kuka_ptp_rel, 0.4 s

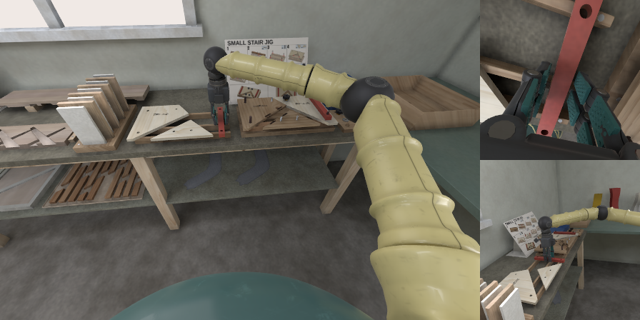R joints 97 18 88 78 97 91 56, 845 51 40, 0 0 -100, 7 -100 0, 35. Torso joints 405. Base. Head -2 45. Camera 132 -4 494, 71 -3 -71, -4 -100 0

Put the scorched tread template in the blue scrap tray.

PTP_REL {A1 0.71, A2 0.03, A3 0.27, A4 -0.09, A5 0.55, A6 0.62, A7 -0.06}
